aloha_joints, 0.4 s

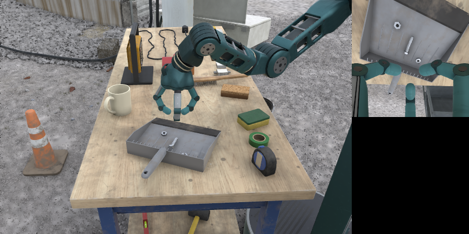R joints -72 56 65 -28 -92 -128, 302 565 120, -6 13 -99, -97 -24 2, 36, tips 0 -26 137, 22 13 136, -23 13 136. Torso joints 672. Camera -202 1105 598, 57 -61 -55, -73 -68 -1
[-1.259, 0.979, 1.138, -0.493, -1.614, -2.228, 0.24, 0.000, -0.026, 0.137, 0.022, 0.013, 0.136, -0.023, 0.013, 0.136, 0.672]

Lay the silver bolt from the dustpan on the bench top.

[-1.261, 1.021, 1.057, -0.530, -1.586, -2.396, 0.24, 0.000, -0.026, 0.137, 0.022, 0.013, 0.136, -0.022, 0.013, 0.136, 0.672]
